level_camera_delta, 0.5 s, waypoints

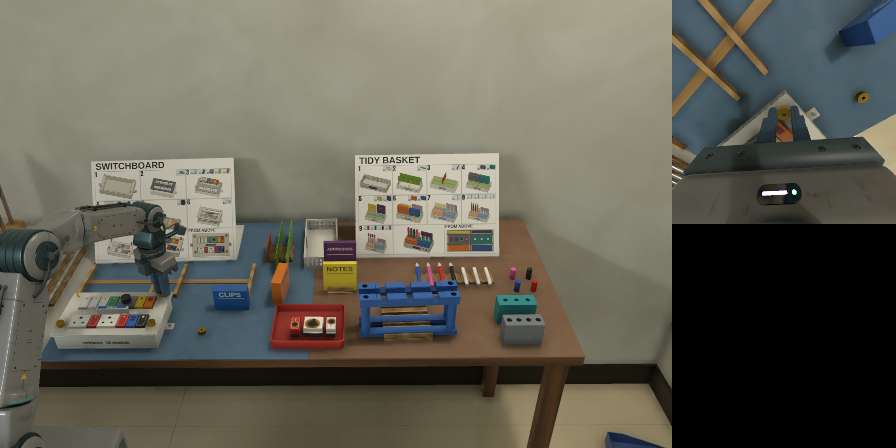R -477 993 1255, 1 100 0, 81 -1 -59, 19. Base. Camera 1064, -1 54 84, 100 2 0

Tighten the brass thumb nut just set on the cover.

R499500500501642500482 B500500500
